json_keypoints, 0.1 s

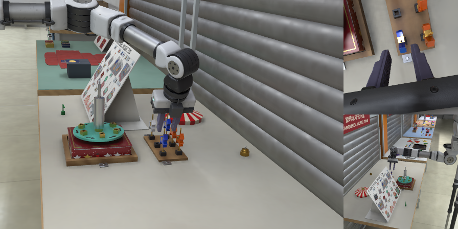R 822 -162 108, 0 42 -91, 100 0 0, 32. Base. Camera 496 -1213 509, 29 90 -31, 96 -28 7
{"arm": {"points": [822.9, -213.1, 217.1, 796.4, -162.2, 108.5, 848.5, -162.1, 108.3]}, "base": [0.0, 0.0, 0.000]}

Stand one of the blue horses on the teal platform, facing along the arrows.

{"arm": {"points": [824.9, -215.1, 214.1, 798.4, -164.7, 105.3, 850.5, -163.6, 105.5]}, "base": [-0.1, 0.0, 0.000]}
